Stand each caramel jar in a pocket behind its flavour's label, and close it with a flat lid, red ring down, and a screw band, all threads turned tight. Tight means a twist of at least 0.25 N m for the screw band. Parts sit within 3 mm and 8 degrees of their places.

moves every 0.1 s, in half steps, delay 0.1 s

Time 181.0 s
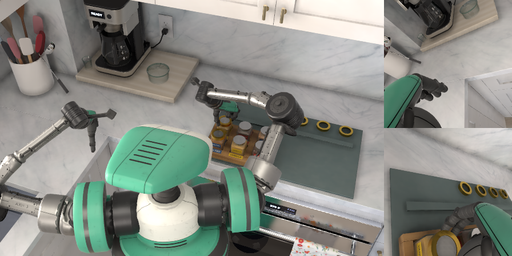C545 R526792558500600500587500549046t511516624i526576625m506578625r490543556l478541551e564721488 L411762505500600499510499401096t515512623i521394624m504394625r487393622l472396602e350744433

R502500499500500500500t505510499i499495499m500495499
R500500500500494500500t498501500i501499500m500501500
R500498500500492500500t497500500i501500500m500502500
Rt497499500i501501500m500503500
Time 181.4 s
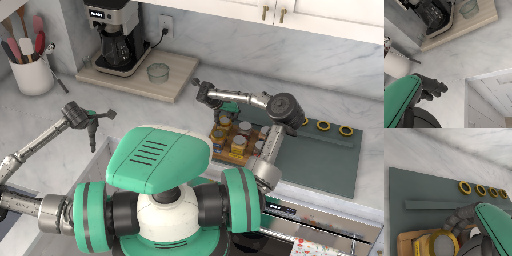C545 R526792557500600500586500551048t513514624i525577625m506577625r490543556l478541551e564721487 L411762505500600499510499400096t515512623i521394624m504394625r487393622l472396602e350744433

Rt498499500i500501500m500503500
Rt499498500i500502500m500503500
Rt501494500i499506500m500506500r500498502l500499502
Rt503495500m500504500r500499504l500499503
Rt503497500i499504500m500503500r500499503l501497504
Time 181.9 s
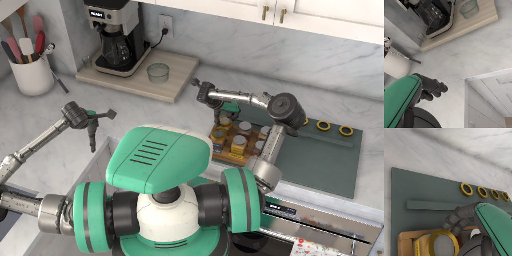C545 R526792557500600500585500552055t511511624i525581626m506582625r490542557l478541552e565721487 L411762505500600499510499401096t515512623i521394624m504394625r487393622l472396602e350744433

Rt502500500r500499506l501499505
Rt501501500r500499505
R502488499t501501500i499500500r500499505l500501503
R503460501500498500500r500500502l500500502
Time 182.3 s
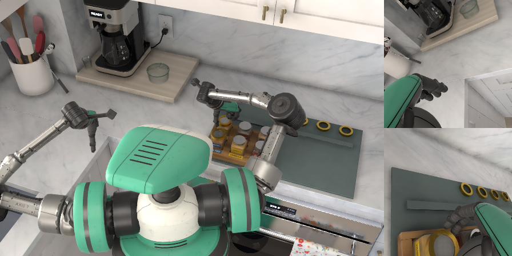C545 R526792557500600500585500552061t514508624i524585626m506585625r490541563l479539557e565721487 L411762505500600499510499401096t515512623i521394624m504394625r487393622l472396602e350744433

R521444509500494500500r500500501
R554448522500488500500r500500501e537500474
R583472529500480500500
R598500534500472500500
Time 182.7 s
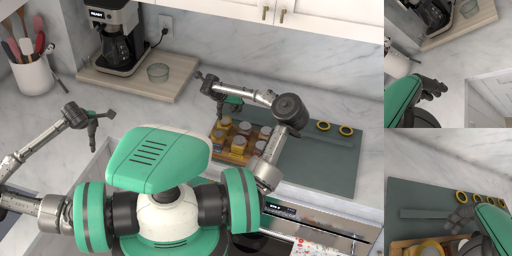C545 R533782560500600500582500557061t515509624i524585626m506585625r490540566l478539559e572720482 L411762505500600499510499401096t515512623i521394624m504394625r487393622l472396602e350744433

R598522536500464500500
R593528534503462501500
R589530534503462501500
R588532532502462499500
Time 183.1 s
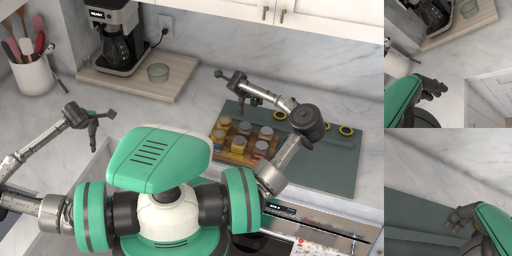C545 R551786567500600499568501574061t515509624i524585626m506585625r490540566l478539559e580725477 L411762505500600499510499401096t515512623i521394624m504394625r487393622l472396602e350744433

R589536534502462499500
R594538536503464501500
R593538534503468501500
R585538531502478499500
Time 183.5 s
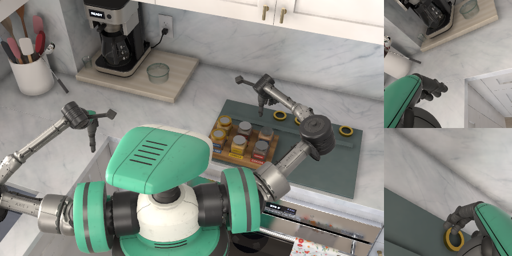C545 R570793575500600499545501589061t515509624i524585626m506585625r490540566l478539559e587732473 L411762505500600499510499401096t515512623i521394624m504394625r487393622l472396602e350744433

R568534525502486499500
R549530519
R529522512
R513510506502500499500
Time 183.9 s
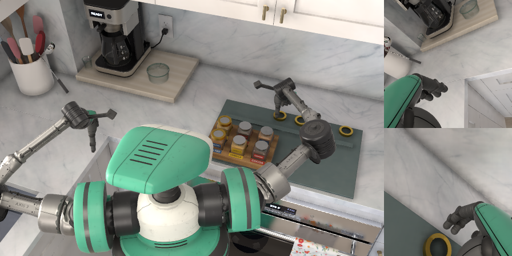C545 R584800581500600499534501594061t515509624i524585626m506585625r490540566l478539559e588737474 L411762505500600499510499401096t515512623i521394624m504394625r487393622l472396602e350744433

hold
hold
hold
R501518502e491490506
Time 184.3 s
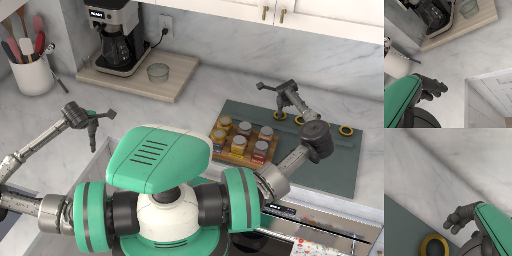C545 R586801581500600500534500594061t515509624i524585626m506585625r490540566l478539559e588737475 L411762505500600499510499401096t515512623i521394624m504394625r487393622l472396602e350744433

R501536504t500502500i500498500m500498500e488494513
R501536504t501505500r500500499e491500510
R500528500t500502500m500498500r500500499e496504506
R500514500t500504500i500495500m500495500r501500500
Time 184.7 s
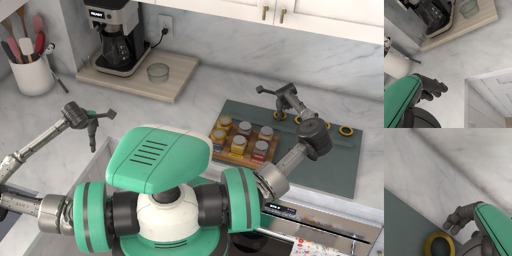C545 R586807582501600500534500594058t515511624i524583626m506583625r490540566l478539559e586737477 L411762505500600499510499401096t515512623i521394624m504394625r487393622l472396602e350744433

Rt500504500m500495500r500500501
Rt500504500i500495500m500495500
Rt501510499i500496499m500496499r500500499l501500499
Rt501520497i499491499m500492498r500500497l501500497
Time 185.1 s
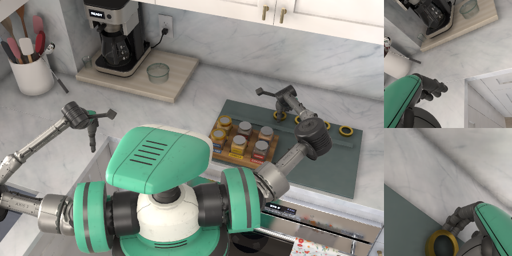C545 R586809582500600500534500594050t515514625i524579626m506579625r490540566l478539559e586737477 L411762505500600499510499401096t515512623i521394624m504394625r487393622l472396602e350744433

R499496498t502525495i499489498m500490497
R496472495500496500500t501520497i499490499m500491498r500500497l501500497
R489446489500488500500t501517497r500500497l501500498
R474426474501470502500t501514498i499492499m500493499r500500497l500500498
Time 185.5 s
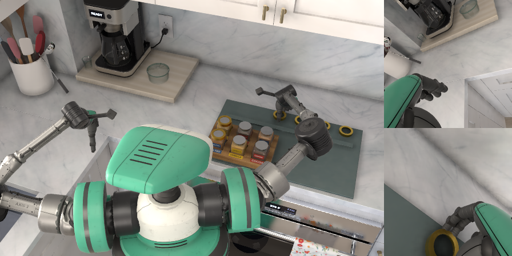C545 R586807582501600500533500594047t515517624i524579625m506578625r490540563l479539556e586737476 L411762505500600499510499401096t515512623i521394624m504394625r487393622l472396602e350744433

R457422457501450502500t500511498i500494499m500494499r500500497l500500498
R447432448500428500500t500508499i500495499m500496499r500500497l500500498
R446448446500412500500t500507499l500501498
R450464451500406500500t500507499i499496500m500497499r499501498
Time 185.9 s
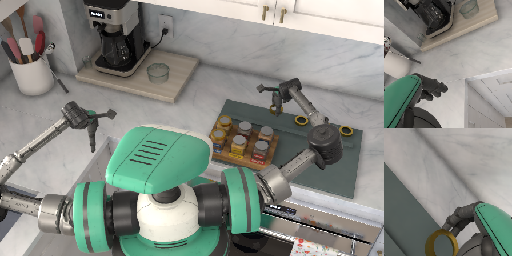C545 R578792574501600500500500600048t515516624i524578625m506578625r491540559l479539554e593736466 L411762505500600499510499400096t515512623i521394624m504394625r487393622l472396602e350744433

R456474455501404502500
R459480456499404503500t501508499r500502499l500501500
R459482456498404501500t501510499i500495499m500495499l500501499
R458486459500404500500i500494499r500501499
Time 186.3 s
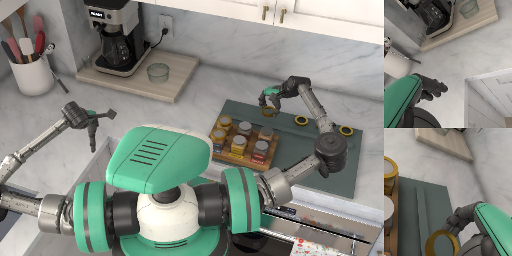C545 R569786564501600500437500578048t515515624i524579625m506578625r490541558l479540552e595739463 L411762505500600499510499401096t515512623i521394624m504394625r487393622l472396602e350744433

R458488459498404501500t501511499r499501499l500501499
R458490459498406501500
R458492459498406501500t501510499i499495500r500501499
R455494458498404501500
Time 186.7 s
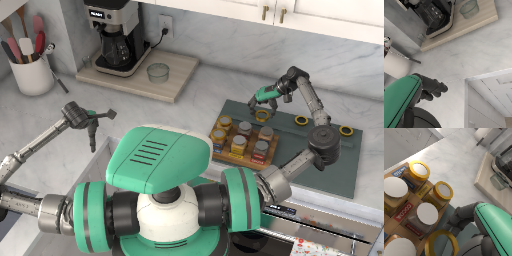C545 R560784555501600501402501521048t515515624i524578625m506578625r490542557l478542551e591737470 L411762505500600499510499401096t515512623i521394624m504394625r487393622l472396602e350744433

R451496453498404501500
R447498448498404501500t500509499e467484535
R443498443498406501500m500496499e467474530
R441500439498420501500e478474515
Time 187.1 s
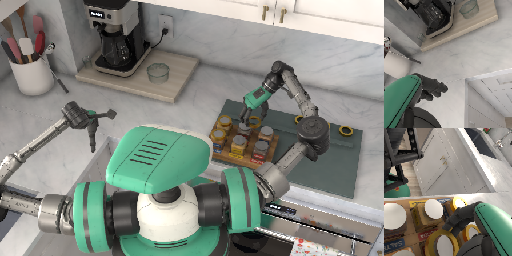C545 R551783545500600501411501454048t515515624i524578625m506578625r490543556l478542551e585735477 L411762505500600499510499401096t515512623i521394624m504394625r487393622l472396602e350744433

R442504441498440501500e491484504
R454510454497464499500t500508499e498496501
R468512468497484499500
R484508483498494501500i500495499
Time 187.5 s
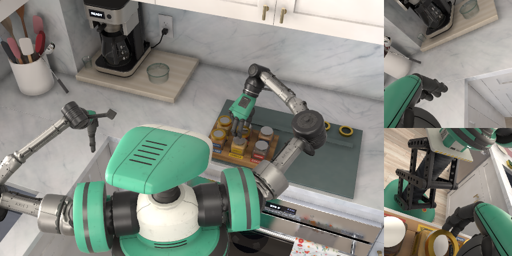C545 R540784533500600501440501420048t515515624i524578625m506578625r490543556l478542551e582731479 L411762505500600499510499401096t515512623i521394624m504394625r487393622l472396602e350744433

R495502493m500497500
R499500498
Rt501510499m500496500
R500502500
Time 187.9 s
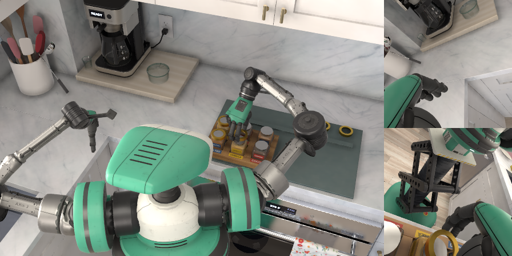C545 R538785531500600500442500418048t515515624i524578625m506578625r490543556l478542551e583732478 L411762505500600499510499401096t515512623i521394624m504394625r487393622l472396602e350744433

R498512501497500499500
R496522501496500495500
R496526501t501508499i499496500e490492506
R498522501e493490503
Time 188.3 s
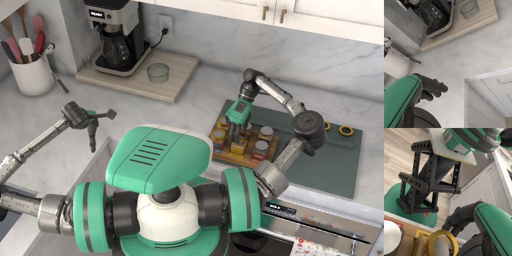C545 R538787531501600499442500418048t515515624i524578625m506578626r490543556l478542551e582732479 L411762505500600499510499401096t515512623i521394624m504394625r487393622l472396602e350744433

R500514500m500497499r500500501l501499501
R502510499500506500500
R502506499500528500500
R500504500500554500500
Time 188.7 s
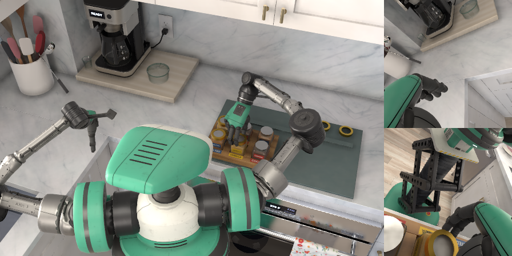C545 R537791531502600498441500419048t515515624i524578625m506578625r490543557l479541552e581731480 L411762505500600499510499401096t515512623i521394624m504394625r487393622l472396602e350744433

R499502498500582500500t501509499m500496499
R499502498500602500500t501510499r500500499
R499502498500610500500l500501499
R499502498501612502500i499496500
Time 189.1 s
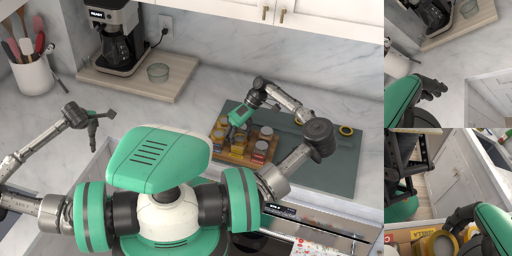C545 R538791531502600498408501460048t515514624i524578625m506577625r490543557l479541552e590733470 L411762505500600499510499400096t515512623i521394624m504394625r487393622l472396602e350744433

R497502499501612502500
R497502497499610503500
R495500498499608503500
R495500498501606502500
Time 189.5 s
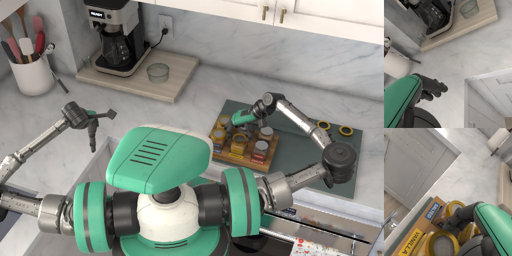C545 R539792531500600497408501538048t514514624i523578626m506577625r490543556l478542551e600742452 L411762505500600499510499400096t515512623i521394624m504394625r487393622l472396602e350744433

R495500498500606500500t504510500m500497500
R494502496500606500500
R494502496500606500500t505509500
R495504498498606501500t505508499i500497499
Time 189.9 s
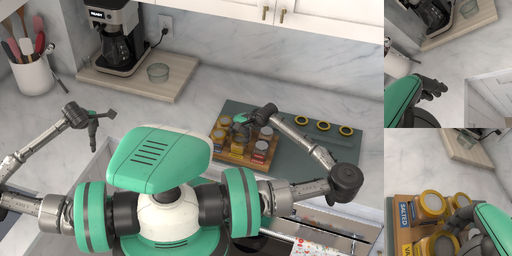C545 R539792531498600498460501592048t513515624i523578626m506578625r490543556l478542551e603752445 L411762505500600499510499401096t515512623i521394624m504394625r487393622l472396602e350744433

R497504497497608499500r500500501l500499501e478416558
R497506497497610499500i500496499
R497506497497612499500t503508499i500494499m500495499
R499504496497612497500t503510499i500492500m500493499r499500500
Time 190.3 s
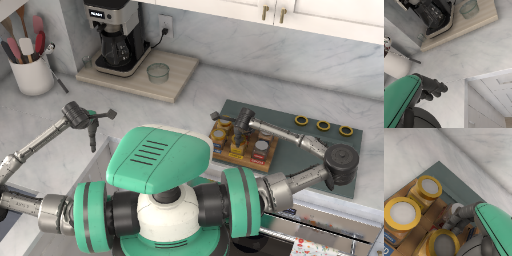C545 R538792531497600500535501594048t515516624i523580625m506579625r490542557l478541552e599738454 L411762505500600499510499401096t515512623i521394624m504394625r487393622l472396602e350744433

R499504498497612497500t503511499r499500499l500501499e419426593
R497504499497612497500
R497504499497612499500t502510499r500501499
R498504501497610499500t502509499i499494499m500494499
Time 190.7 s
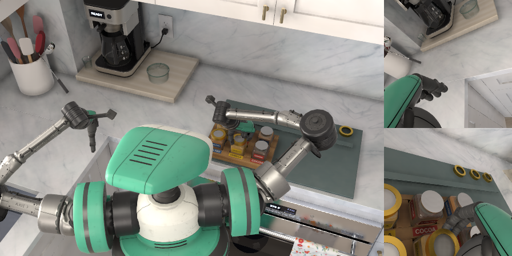C545 R538792531498600502592501540048t516516624i524579626m506578625r489542557l478542551e583721472 L411762505500600499510499401096t515512623i521394624m504394625r487393622l472396602e350744433

R498504501497580499500t501508499m500495499
R498504501497538499500i499495499m500496499e481508523
hold
Rm500495499
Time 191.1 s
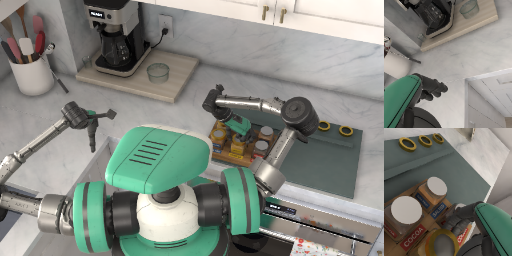C545 R538792531500600503599500486048t516516624i524579625m506578625r490543556l478542551e574720480 L411762505500600499510499400096t515512623i521394624m504394625r487393622l472396602e350744433

hold
R500502500500498500500t501504500i500498500m500498500
R500500500500496500500t500499500i500501500m500501500
R500500500500496500500i500501500
